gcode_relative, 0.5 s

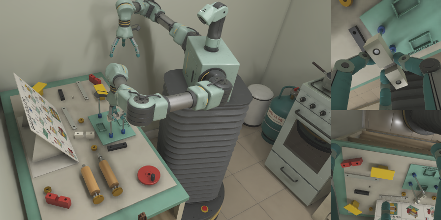R 399 -299 1099, 0 0 -100, 0 100 0, 142, tips 0 -82 147, 71 41 147, -71 41 147. L 453 89 966, 0 0 -100, 35 -94 0, 26, tips 0 21 147, 17 -11 147, -18 -11 148. Base. Camera 480 1108 1847, -19 -75 -63, -98 17 9

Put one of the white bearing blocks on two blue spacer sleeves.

T2 G91 G1 X-0.2 Y-0.3 Z-63.1 A0.1 B0.2 C0.0 S11.1
